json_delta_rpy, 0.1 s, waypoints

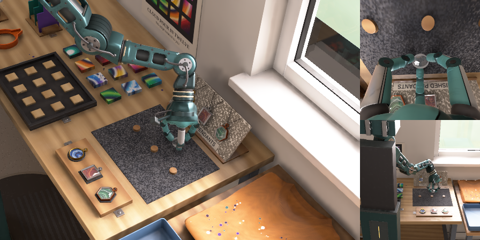R 444 -303 16, 0 0 -100, 41 91 0, 32, tips 0 -23 152, 22 13 152, -21 12 152. Base. Camera -185 -1383 1300, 36 62 -69, 90 -44 7

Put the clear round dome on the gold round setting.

{"arm": {"position": {"x": -1.7, "y": 0.6, "z": 13.8}, "rotation": {"roll": -0.1, "pitch": -0.1, "yaw": 0.0}, "grip": 0.12, "thumb": {"thumb_x": 0.0, "thumb_y": 6.7, "thumb_z": -2.9}, "index": {"index_x": -9.3, "index_y": -5.6, "index_z": -3.9}, "middle": {"middle_x": 8.3, "middle_y": -4.6, "middle_z": -3.7}}, "base": {"forward": 0.4, "left": 0.0, "turn_left": 0.0}}
